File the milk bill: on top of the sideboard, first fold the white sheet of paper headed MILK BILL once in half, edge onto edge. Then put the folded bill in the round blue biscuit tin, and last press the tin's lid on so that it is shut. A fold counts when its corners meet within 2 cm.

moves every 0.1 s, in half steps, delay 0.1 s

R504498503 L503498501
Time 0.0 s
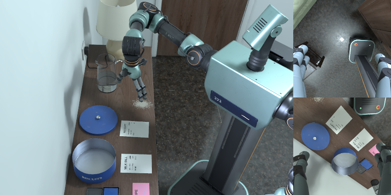C546 R495751504500600500572500431126t500425646i512574647m488574647e510705581 L619751364500600500428500569126t500575645i512426647m488426647e681659401

R503494501e503494501 L503494501
R501484502e500484500 L503484501e497486499
R501472502e500472500 L503472501e497472499
R504458503e503454501 L503458501e498460501
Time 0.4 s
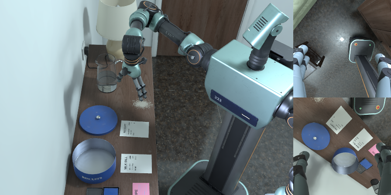C546 R495749504500600500572500431126t500425646i512574647m488574647e510704581 L619749364500600500428500569126t500575645i512426647m488426647e681658401

R504446503e510424502 L501446502e497452504
R503444501e513418500 L501446502e498452505
R501450502e506436499 L503450501e498454501
R503456501e500456500 L503456501e499456498
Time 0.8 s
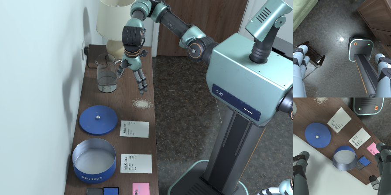C546 R495738504500600500572500431126t500425646i512574647m488574647e512691581 L619738364500600500428500569126t500575645i512426647m488426647e681649402

R501454502e500454500 L503454501e497456499
R501454502e500454500 L501454502e498456501
R502458504e500460500 L503458501e499458498
R504458503e500456500 L504458503e497458499
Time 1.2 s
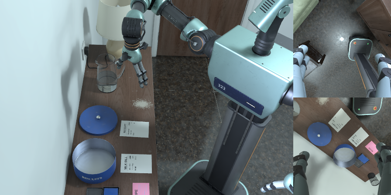C546 R495729504500600500572500431126t500425646i512574647m488574647e512681581 L619729364500600500428500569126t500575645i512426647m488426647e681640402

R504456503e500456500 L504458503e497458499
R503456501e500456500 L503456501e497456499
R503458501e497464499 L503458501e499456498
R503466501e488488499 L501466502e497460495
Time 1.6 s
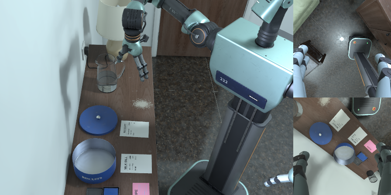C546 R495720504500600500572500431126t500425646i512574647m488574647e512672581 L619720364500600500428500569126t500575645i512426647m488426647e681631402

R502476504e487504497 L501478502e497470495
R501490502
hold
R504498503
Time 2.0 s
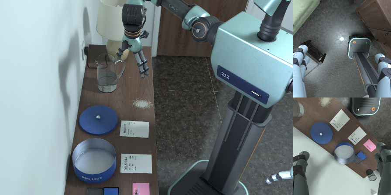C546 R495717504500600500572500431126t500425646i512574647m488574647e510670581 L619717364500600500428500569126t500575645i512426647m488426647e681625401

hold
hold
R502498504500476500500t500506500i500494500m500494500
R502498504500448500500t500512500i500488500m500488500
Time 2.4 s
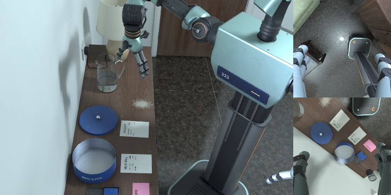C546 R495716504500600500574500432126t500425646i512574647m488574647e510671581 L619717364500600500428500569126t500575645i512426647m488426647e681625401

R501498502500430500500i500489500m500489500
R503498501500418500500t500510499i500490499m500490499
R504498503500414500500t500507500i500489500m500489500
R504498503498414501500t500506500i500489500m500489500
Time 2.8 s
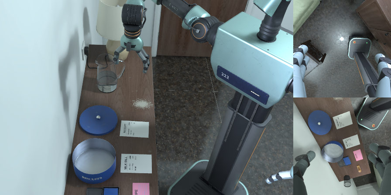C546 R495716504500600501598500478103t500439646i512559647m488559647e511668581 L619717364500600500428500569126t500575645i512426647m488426647e681625401

R504498503498422501500t500506500i500488500m500488500
R502498504500436500500t500506500i500489500m500489500
R502498504500462500500t500507500i500489500m500489500
Rt500508500i500490500m500490500
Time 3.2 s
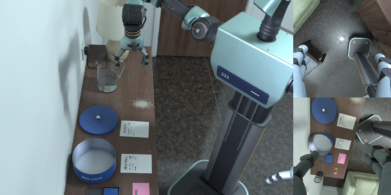C546 R495716504500600500596500529083t500446646i512546647m488546647e510672581 L618717364500600500428500569126t500575645i512426647m488426647e681625401

R503498501500498500500t500509500i500495500m500495500
Rt500509500i500496500m500496500
R504498503t500509500
Rt500500499i500496500m500496500
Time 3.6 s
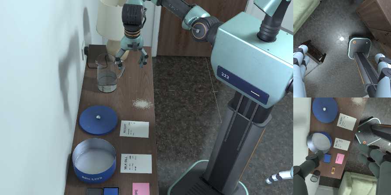C546 R495716504500600500595500532066t500456646i512539647m488539647e510670581 L619717364500600500428500569126t500575645i512426647m488426647e681625401

Rt500500499i500499500m500499500
R503500501t500504500i500497500m500497500
R507504496496498497500t500513499i500492499m500492499
R513508489494494492500t500504501i500501500m500501500
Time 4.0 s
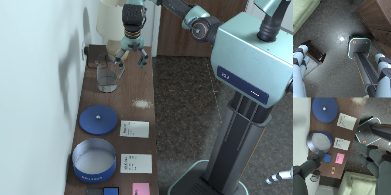C546 R495716504500600500595500532060t500459645i512536647m488536647e510669581 L619717364500600500428500569126t500575645i512426647m488426647e681625401

R515512481489490487500
R518514478488488486500t500496500
R525518470482484482500t500498500 L503498501
R529518463479482479500e488534495
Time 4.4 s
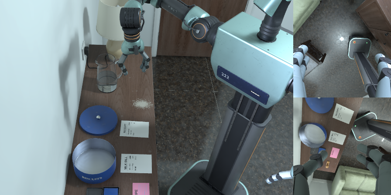C546 R499720499510599493592494539058t500462646i512537647m488537647e509673580 L619717364500600500428500569126t500575645i512426647m488426647e681625401

R534520456475482477500e493532495
R535520454471482474500e492530493
R540516446466480472500e495544494
R541512444461482470500e492546493
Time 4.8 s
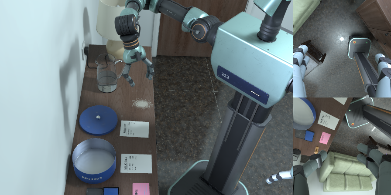C546 R506724489529593477584487553059t500462646i512537647m488537647e507680579 L619716364500600500428500569126t500575645i512426647m488426647e681625401

R540508440456484470500e494556492
R538504437451488469500e500562491
R533498437448492468500e504562496
R524496437446498469500
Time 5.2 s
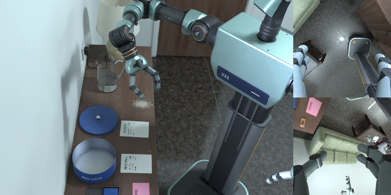C546 R514725475551572454574489566059t500462646i512537647m488537647e506691578 L619717364500600500428500569126t500575645i512426647m488426647e681625401

R515492437443506470500
R501492439442514473500
R485492443443522475500
R468498449446532476500
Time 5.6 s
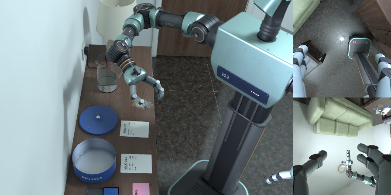C546 R516723461560536428577500564059t500462646i512537647m488537647e508704578 L619717364500600500428500569126t500575645i512426647m488426647e681625401

R451510460450542476500
R434528470458550478500
R422550483468560480500
R414574498479566481500
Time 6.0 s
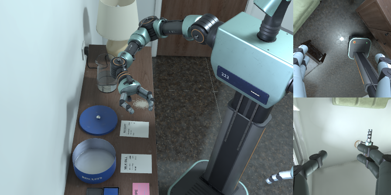C546 R503726452536499407593504536059t500462646i512537647m488537647e516721578 L619716364500600500428500569126t500575645i512426647m488426647e681625401

R410604518491570482500
R416632537505572484500
R430664557522572480500
R454690579533568477500
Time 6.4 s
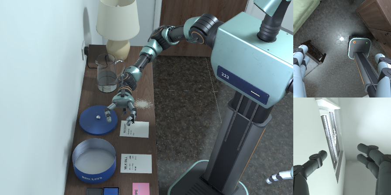C546 R484751457484495401598492485059t500462646i512537647m488537647e532735580 L619716364500600500428500569126t500575645i512426647m488426647e681625401

R471688586535562467500
R469650560515558445500
R468602516490556429500
R477588489478554419500
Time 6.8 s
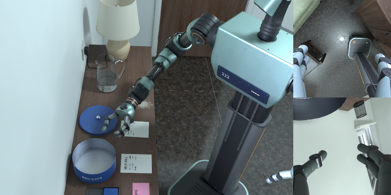C546 R475786471447521418576469443059t500462646i512537647m488537647e550745579 L619716364500600500428500569126t500575645i512426647m488426647e681625401

R495590476488544430500
R510584471510526453500
R523578466524514463500
R538570459527504464500
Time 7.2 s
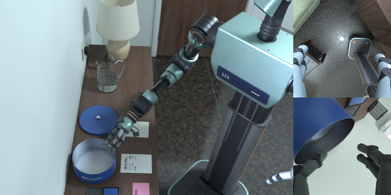C546 R474806466440544434537442428059t500462646i512537647m488537647e560758564 L619717363500600500428500569126t500575645i512426647m488426647e681625401

R555564448526496463500
R573564444524490459500
R589570436520484454500t500494501
R590544424513478458500t500495500m500499500
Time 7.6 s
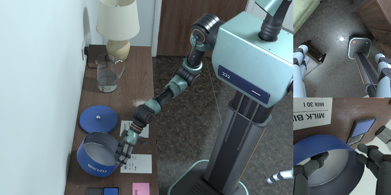C546 R487818455457570443525448418057t500464646i512538647m488538647e564764547 L620717364500600500428500569126t500575645i512426647m488426647e681625401

R593520427511472463500
R571508458519462484500
R537498497528450506500 L505496506
R512496523532444520500t500501500
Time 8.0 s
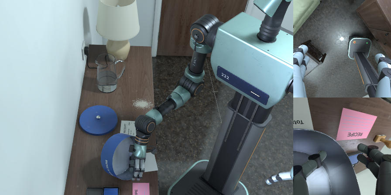C546 R503823443484583447535455418061t500460645i512538647m488538647e568766532 L619717363500600500428500569126t500575645i512426647m488426647e681625401

R501494529530446521500
R499496530530448516500t500502500
R498496528529450513500
R498492528528452511500
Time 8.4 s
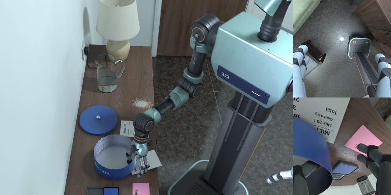C546 R504822448491592462570478432060t500460645i512538647m488538647e565766529 L619716364500600500428500569126t500575645i512426647m488426647e681625401

R499488530525454510500
R501486529524456508500
R501486529521460507500
R500486527521464505500
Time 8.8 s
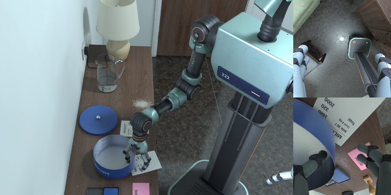C546 R504821454495597476589494456059t500461645i512538647m488538647e562766526 L619717363500600500428500569126t500575645i512426647m488426647e681625401

R500486527520466504500
R500486522516470501500
R499486521515472499500
R499486521513474500500
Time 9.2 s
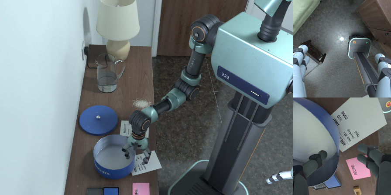C546 R504818459497599488598500478059t500461645i512538647m488538647e561766524 L619717363500600500428500569126t500575645i512426647m488426647e681625401

R501488520511478499500
R502490517511482499500
R500490513509484500500
R501492511506486499500
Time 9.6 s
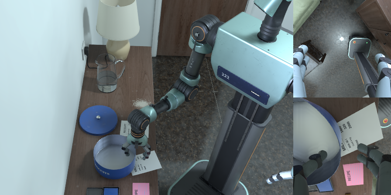C546 R504816463499600497600501494059t500461645i512538647m488538647e560765523 L619716363500600500428500569126t500575645i512426647m488426647e681625401

R500492509505490497500
R501494506504494498500
R500496504
R502498504
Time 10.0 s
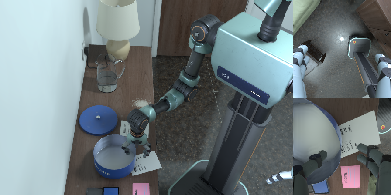C546 R504815464500600500600500500059t500461645i512538647m488538647e559765522 L619717363500600500428500569126t500575645i512426647m488426647e681625401

hold
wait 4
R500498504
hold
hold
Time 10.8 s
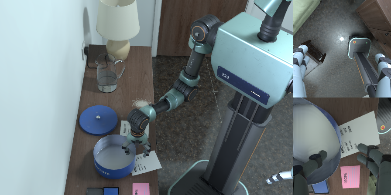C546 R505814465500600500600500500059t500461645i512538647m488538647e559765522 L619717363500600500428500569126t500575645i512426647m488426647e681625401

R501498502
hold
Rt500504500i500496500m500496500
R499502498500508500500t500505500i500495500m500495500
R496508493500516500500t500505500i500495500m500495500
R496512487500524500500t500505500i500495500m500495500
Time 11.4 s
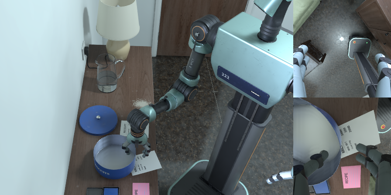C546 R504815464500600500600500496052t500465645i512534647m488535647e559765522 L619716363500600500428500569126t500575645i512426647m488426647e681625401

R495516485500528500500t500505500i500495500m500495500
R495514485500528500500t500505500i500495500m500495500
R496512488500524500500t500505500i500494500m500494500
R497510490500520500500t500505500i500494500m500494500
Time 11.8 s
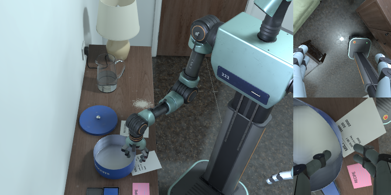C546 R503818461500600500597500478042t500470646i512529647m488529647e558765519 L619717363500600500428500569126t500575645i512426647m488426647e681625401

R496508493500516500500t500505500i500494500m500494500
R498504496500510500500t500505500i500494500m500494500
Rt500505500i500494500m500494500
Rt500505500i500494500m500494500
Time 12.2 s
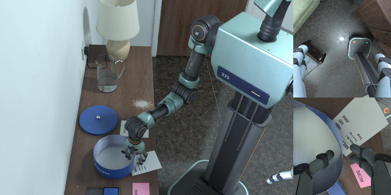C546 R503820459500600500595500468029t500476645i512522647m488522647e557764517 L619717363500600500428500569126t500575645i512426647m488426647e681625401

Rt500505500i500494500m500494500
Rt500505500i500494500m500494500
Rt500505500i500494500m500494500
Rt500505500i500494500m500494500
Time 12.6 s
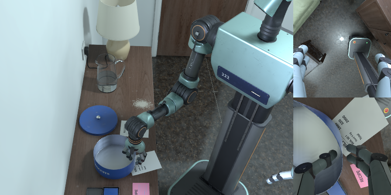C546 R503820459500600500595500468016t500482645i512515647m488516647e557764517 L619717363500600500428500569126t500575645i512426647m488426647e681625401

Rt500505500i500494500m500494500
Rt500505500i500494500m500494500
Rt500505500i500494500m500494500
Rt500505500i500494499m500494499
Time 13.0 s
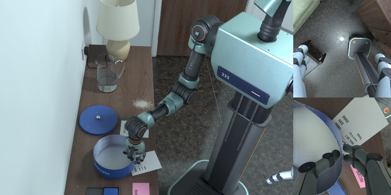C546 R503820459500600500595500468004t500488646i512509647m488509647e557764517 L619717363500600500428500569126t500575645i512426647m488426647e681625401

Rt500503499i500497499m500497499
Rt500509495i500492496m500493496
Rt500516491i500487493m500489494
Rt500518490i500485492m500488493
Rt500518491m500488494
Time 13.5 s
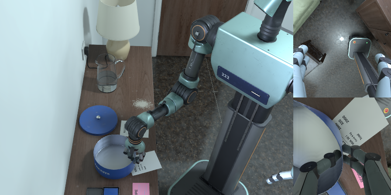C546 R503820459500600500595500468000t500491645i512506646m488504645e557764517 L619717363500600500428500569126t500575645i512426647m488426647e681625401

Ri500485493
hold
R499496503
hold
R499496503
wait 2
R499494503
R499492503
R499490503
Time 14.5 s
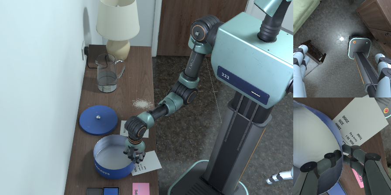C546 R503820459500600500595500468000t500491645i512506646m488504645e557764517 L619717363500600500428500569126t500575645i512426647m488426647e681625401

R497488504498496501500
R493490504498492501500
R487492506500488500500
R480494510501484502500
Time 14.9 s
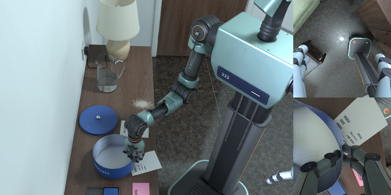C546 R502818460500600500596500471000t500491645i512507647m488504645e557764517 L619717363500600500428500569126t500575645i512426647m488426647e681625401

R475496512501478502500
R470498512500476500500i500484492m500490495
R467498514500474500500
R462498514498470501500
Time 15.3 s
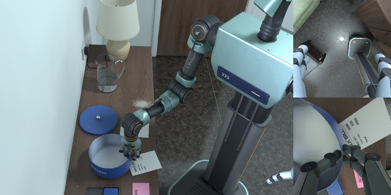C546 R497818461500600501599500484000t500491645i512507647m488504645e552764519 L619717363500600500428500569126t500575645i512426647m488426647e681625401

R462498514498470501500
R461496515500470500500
R462496514500472500500
R464498513498474501500
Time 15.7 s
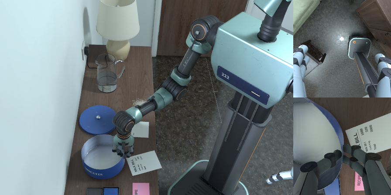C546 R489818464500600500600500505000t500491645i512508647m488504645e545762520 L619716363500600500428500569126t500575645i512426647m488426647e681625401

R470500511498478501500
R473500509499482503500
R479502508501486502500
R485502505500490500500
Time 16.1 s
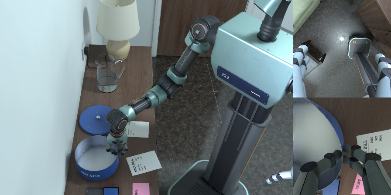C546 R482818466500600500598500521000t500491645i512508647m488504645e540760522 L619716363500600500428500569126t500575645i512426647m488426647e681625401

R491504504498492501500
R496504502i500482491m500491496
R501504502
R501500502500500500500
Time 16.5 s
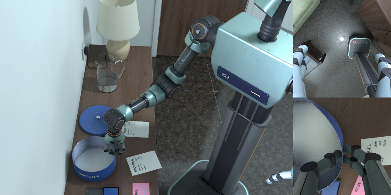C546 R480819467500600500596500527000t500491645i512507647m488504645e538760522 L619716363500600500428500569126t500575645i512426647m488426647e681625401

hold
hold
hold
R503498501500500500500t500509496i500491496m500495498
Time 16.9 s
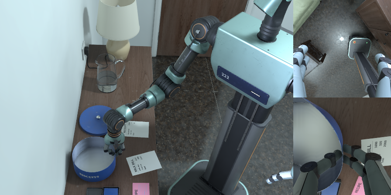C546 R480820467500600500596500527000t500491645i512507647m488504645e538760522 L619716363500600500428500569126t500575645i512426647m488426647e681625401

Rt500499500i500499500m500499500
Rt500499500i500502500m500501500
Rt500498500i500503500m500503500
Rt500497499i500504499m500504499
Rt500492500i500509500m500511500
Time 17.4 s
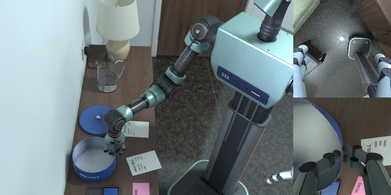C546 R480820467500600500596500527002t500488645i512510647m488506646e538760521 L619716363500600500428500569126t500575645i512426647m488426647e681625401

Rt500484500i500516500m500519501
Rt500477501i500522500m500525501
Rt500480501i500521500m500523501
Rt500487500
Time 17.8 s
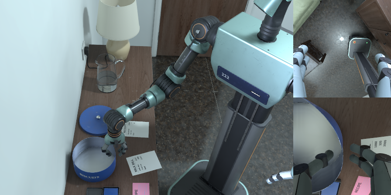C546 R480820467500600500596500527039t500470646i512527647m488526647e538760521 L619716363500600500428500569126t500575645i512426647m488426647e681625401

Rm500508500
hold
hold
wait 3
R501488502
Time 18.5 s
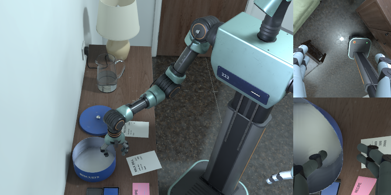C546 R480820467500600500596500527059t500461646i512537647m488537647e538760521 L619716363500600500428500569126t500575645i512426647m488426647e681625401

R501472502
R504452503
R513432503
R538436501500496500500
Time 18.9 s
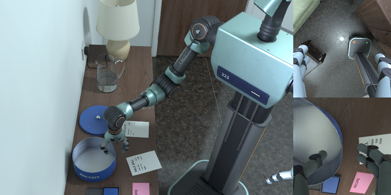C546 R480813467500600500596500527059t500461646i512537647m488537647e538760522 L619717363500600500428500569126t500575645i512426647m488426647e681625401

R574460501500494500500
R601488501500492500500
R610504501500492500500
R600528499502492499500
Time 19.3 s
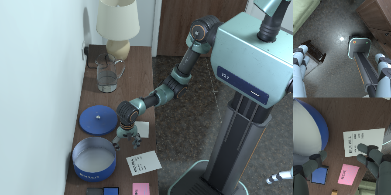C546 R496806467499600500595501531059t500461646i512537647m488537647e547763524 L619716364500600500428500569126t500575645i512426647m488426647e681625401

R576560500
R554582500
R537586502
R526580503
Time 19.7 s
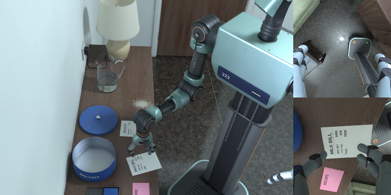C546 R511819466500600501594500534059t500461646i512537647m488537647e565766524 L619717363500600500428500569126t500575645i512426647m488426647e681625401

R515566504
R510550502
R503534501
R501520502
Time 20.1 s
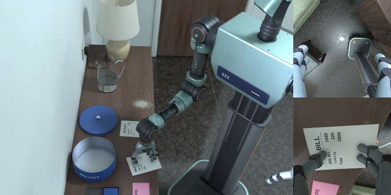C546 R514832467500600501594500534059t500461646i512537647m488537647e569766524 L619716363500600500428500569126t500575645i512426647m488426647e681625401

hold
hold
hold
R497502504
R495500507498498501500
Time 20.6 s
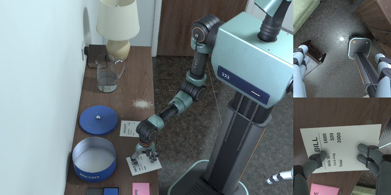C546 R514834466500600501594500534059t500461646i512538647m488537647e568766524 L619717363500600500428500569126t500575645i512426647m488426647e681625401

R488500512498496501500
R485500519500496500500i500499500
R480500523500494500500
R478500524498492501500
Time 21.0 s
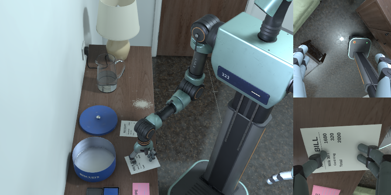C546 R512834469501600500593499536059t500461646i512538647m488538647e567766525 L619717363500600500428500569126t500575645i512426647m488426647e681625401

R478500524499492503500
R478500524500492500500
R478500524500492500500
R479500521500494500500
